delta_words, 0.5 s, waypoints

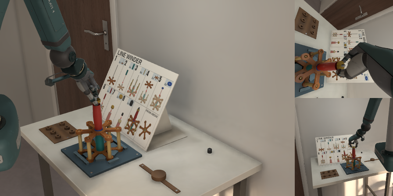R -193 563 1294, 38 93 0, 4 -2 100, 13, tips 15 27 124, 16 66 125, 7 43 72. Camera 1538, -1 40 92, 100 3 0

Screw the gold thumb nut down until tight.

R right 3 up 1 near 1 tipaway 19 cw 49 tipleft 36 close 13t502511497i501492498m500500495
